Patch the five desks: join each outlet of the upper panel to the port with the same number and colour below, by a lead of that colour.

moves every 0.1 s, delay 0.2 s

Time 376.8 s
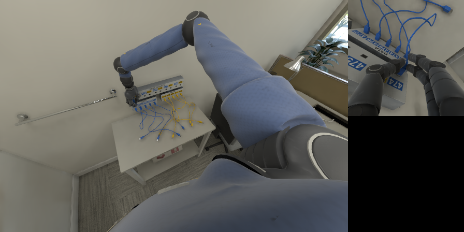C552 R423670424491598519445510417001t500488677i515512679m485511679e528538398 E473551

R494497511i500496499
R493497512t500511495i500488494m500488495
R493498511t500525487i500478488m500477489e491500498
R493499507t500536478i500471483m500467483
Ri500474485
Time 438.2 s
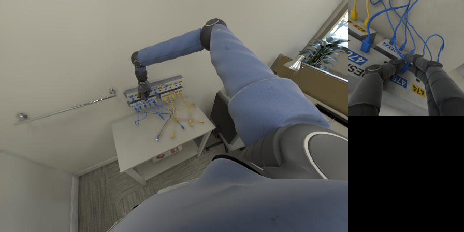C551 R443670441491598519445511417000t500488675i515504676m485514678e548544402 E473551

R500496497t500515492i500495496m500486493
R501489495t500496500i500512501m500502499
R503480492t500489502i500518502m500509500
R505472485t500488501i500517501m500509499e509482499
R508468478500498500500i500513500m500508500e511482499
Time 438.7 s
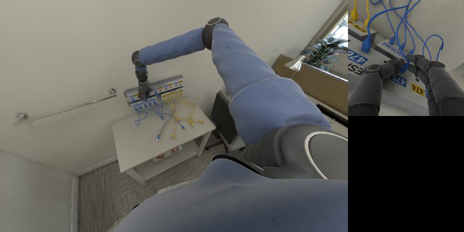C552 R445667438491598519445511417010t500483676i515514678m485517678e552542400 E473551

R513477471499492499500t500497500i500505500m500503500e516488499
R515491465498486498500i500500501e520494499
R516506460498478498500t500501500i500497500m500499500e521500499
R516518457497472498500t500501500e520507500
R515523460497467497500e515508500
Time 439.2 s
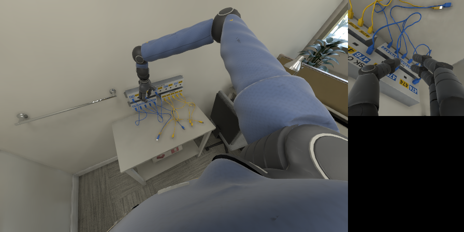C552 R451659424489598516463511408026t500475677i515524678m485523678e562536400 E473551

R512521464497463497500e509506500
R512523463497460496500e502505500
R513525461498460496500
R514528459499460496500
R515529459499460496500
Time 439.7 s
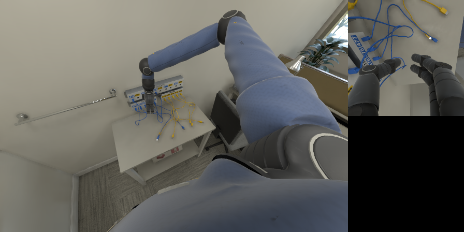C552 R459673403489599504529507405024t500476677i515523678m485523678e565538400 E473551

R513527461500460496500e485505501
R512526464501461496500
R512527465501464496500e489516502
R512530466501468496500e493531502
R510533473502471497500
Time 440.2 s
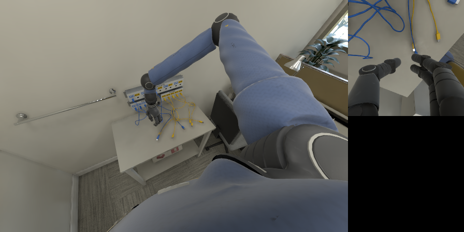C552 R467688384496600499585503448024t500476677i515523678m485523678e559542401 E473551

R507535479502474498500
R503534487501484499500e498539499
R501533493
R503531496
R500524498
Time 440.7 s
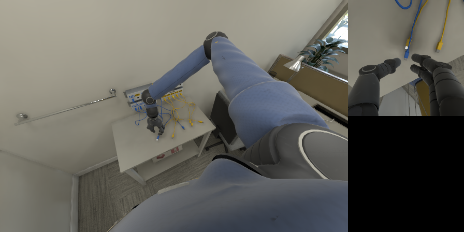C552 R470707375500600500598500482024t500476677i515523678m485523678e555560401 E473551

R499514499
hold
hold
R500498499
R500500498501500500500t500502500i500498500m500498500
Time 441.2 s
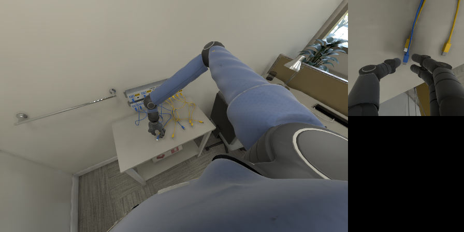C552 R470714374500600500598500481024t500476677i515523678m485523678e554565401 E473551

R500507496505502499500t500503499
R499515495508505497500t500502500
R499517494508505497500t500503499i500498499m500498499
R499515495505503498500t500499500i500500501m500501500
R500514498503501499500t500500501i500499500m500500501
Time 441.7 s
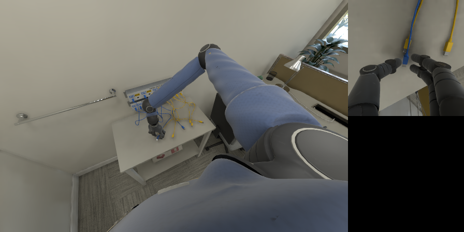C552 R470719373503600508597499476019t500478676i515521678m485521678e548569400 E473551

R500513499t500499501m500500501
hold
R500504498
hold
hold
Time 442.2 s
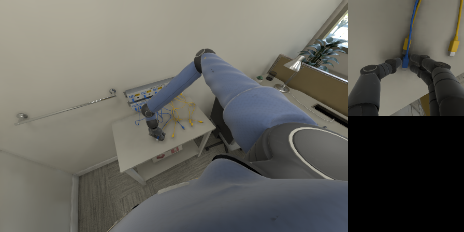C552 R470724373504599511597499475020t500478677i515520678m485521677e545573400 E473551

R500503498t500505500i500495500m500496501
R500502498
Rt500505500i500495500
R499502498t500505500i500495500m500495500
Rt500500499i500501500
Ri500501499m500499500
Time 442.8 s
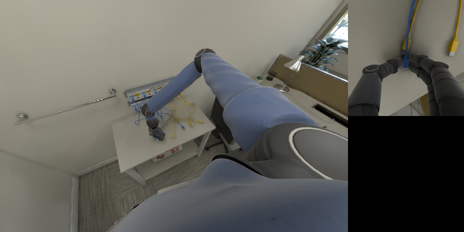C552 R470724373504599510597498476013t500482677i515516678m485519678e545573400 E473551

Rt500504498i500496498m500498499
Rt500508498i500493498m500496499
R499500498t500512496i500491497m500493498
R499496498t500516494i500487496m500489497e499497500
R500491499t500517493i500486495m500487496
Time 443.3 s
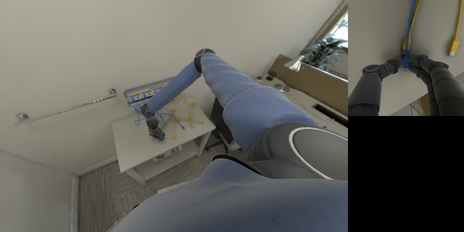C552 R470724373504599510597498476011t500483676i515516678m485518677e545573399 E473551

R500486499i500485495
R500486498
R500490499
hold
hold
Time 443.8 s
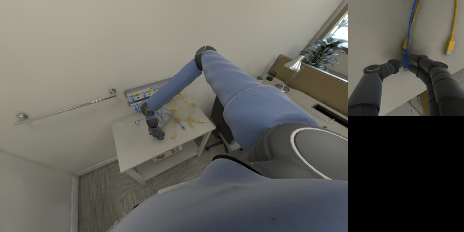C552 R470719373504599511597499475009t500484676i515515678m485516677e546569400 E473551

hold
hold
R499494498
R499488498
R499483499
R500480499
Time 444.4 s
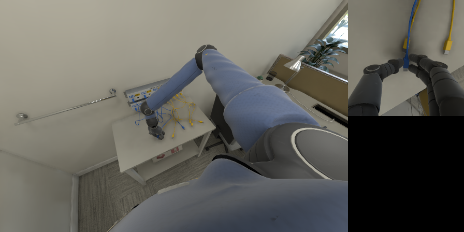C552 R470717373504599511597499475009t500484676i515515678m485516677e547568400 E473551

R500472500
R501465501500502499500e507475503
R503461506499507499500e510473502
R507461514499514499500e519476502
R514465526498520499500e529479501
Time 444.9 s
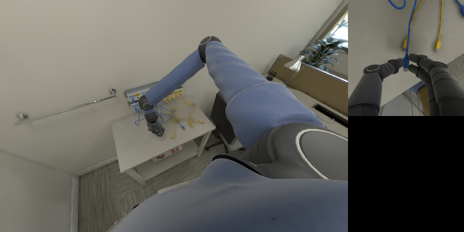C552 R471702374504599510596499471009t500484676i515515678m485516677e550557401 E473551

R520470535498524499500
R520475538498529500500
R519480535497534500500
R520480538497536500500e534493497
R523478543498537500500
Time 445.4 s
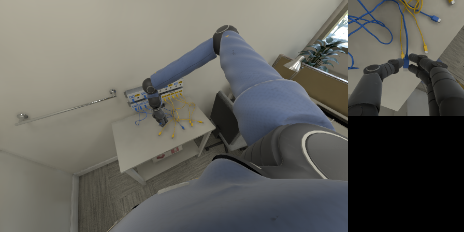C552 R480688391507600503571497430009t500484676i515515678m485516677e567549401 E473551

R525477545498537501500
R525477546498536502500
R526479546498536502500i500485494m500489496
R525479546499537501500e530498494
R525481545499536501500e526498493
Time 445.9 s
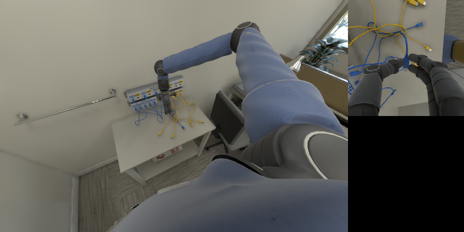C552 R493676415503600494512493401009t500484676i515515678m485516677e587546397 E473551

R524481545500535502500e525499493
R526484545500535502500e525504493
R526482547500535502500e522502494
R527487545501535502500e519507494
R525487544502535502500e517505495
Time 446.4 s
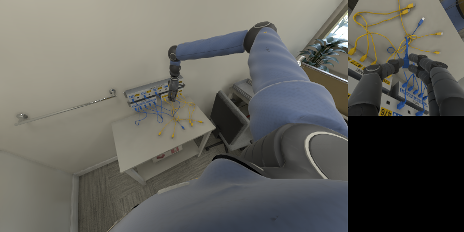C552 R507667440494600492448491415009t500484676i515515678m485516677e600546393 E473551

R520489537502533502500e513505496
R515493530501529502500e508506498
R510497526501519501500e500508501
R505498525501508501500e492504504
R499505522501502500500
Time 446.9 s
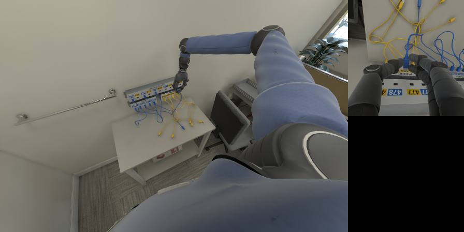C552 R517663460488599498412489453009t500484676i515515678m485516677e605548391 E473551

R494508520
R492509516
R493505513
R496501506
hold
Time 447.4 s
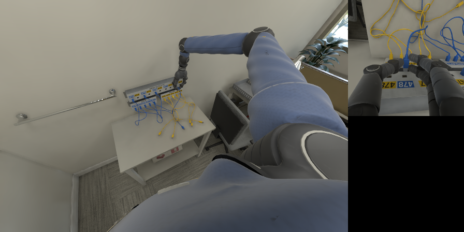C552 R515667471488599499411489455009t500484676i515515678m485516677e597550394 E473551

R500498498t500516493i500484493
R500498499501500500500
hold
R498499501
R497498504500499501500
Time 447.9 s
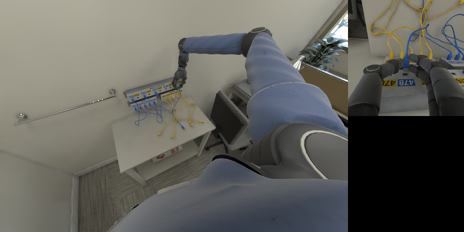C552 R514667472488599500411489455009t500484676i515515678m485516677e596550394 E473551

R497498504
R498498502
R498498500
hold
hold
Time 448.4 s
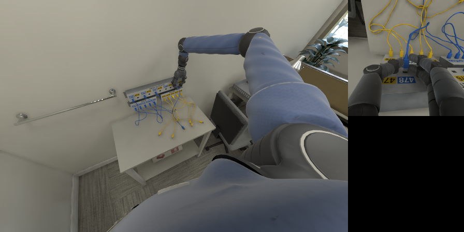C552 R513668473487599499412488454009t500484676i515515678m485516677e594551395 E473551

hold
R500498499500500501500
hold
R499498500
R498497502
R497498504500499500500
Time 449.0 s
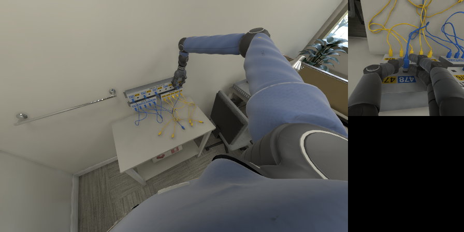C552 R513667474486599499412487454009t500484676i515515678m485516677e594551395 E473551

R497498504500497500500
R498498504500496500500
R498498505501495500500
hold
hold
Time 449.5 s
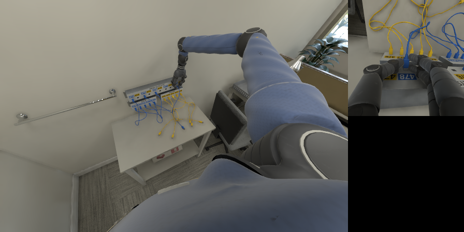C552 R512667476486599498415487449009t500484676i515515678m485516677e591551396 E473551

hold
Rt500508497i500492497m500494498
Rt500499500i500499500m500499500
Rt500498500i500501500m500501500
Rt500497500i500502500m500503500
Rt500498500i500503500m500503500
Rt500498500m500503500
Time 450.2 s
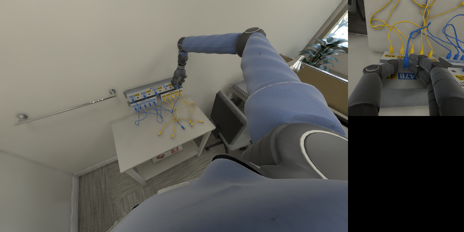C552 R512667477486599498415487448012t500482676i515517679m485517678e591551396 E473551

Ri500501499m500503500
hold
R498497499m500503501
R499497498m500503501
R500497496501497499500m500503501
R501498494504492498500m500503501
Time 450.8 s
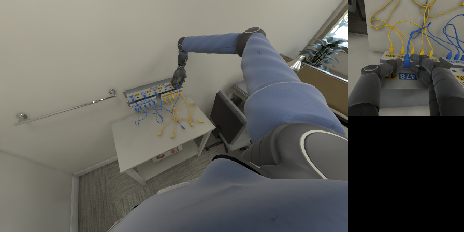C552 R513668477486599499415487448017t500480676i515519678m485520677e591551396 E473551

R502500491507487497500e506493498
R504501489509484496500t500499500i500501500m500499500e510494497
R505500489510482496500m500497500e513496496
R506500489510482497500
R505501490509483498500m500499500
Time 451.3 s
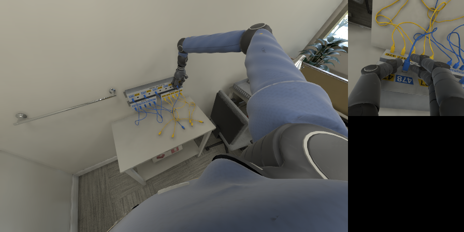C552 R514668473491599507427498431018t500480676i515520678m485522678e597546394 E473551

R504501491508485499500
R502501493506490499500i500500501
R501500496503495500500t500499500
hold
Ri500499500
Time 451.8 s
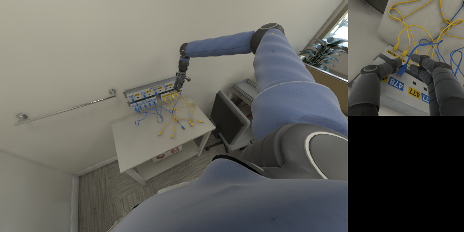C552 R516669470491598518447511416018t500479676i515521678m485520678e605546391 E473551

hold
hold
R501498498500502500500t500505500i500494499m500495500
R501499498500503500500
R501499498t500505500i500494500m500495500
Rt500505500i500495500m500495500
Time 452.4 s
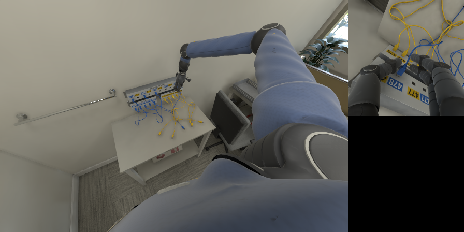C552 R517669470490598518446510416015t500480677i515518678m485518678e606546391 E473551

Rt500505500i500495500m500495500
Rt500505500i500494499m500495500
R497497499t500505500i500494499m500495500
R494495499t500499500i500494499m500495500
R493495502t500499500i500494500m500499500
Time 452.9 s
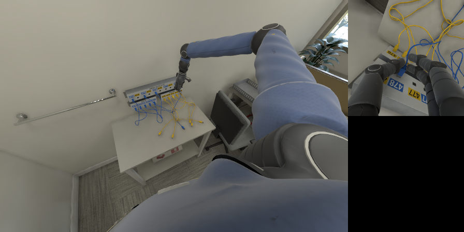C552 R517670470491598518445510417002t500487677i515513679m485511678e605546391 E473551

R494496506i500493499m500500499
R494497509i500493499
R494497510501500500500t500502499i500496498m500496498
R493497510t500516493i500487494m500484494
R493497509t500529485i500477488m500472488
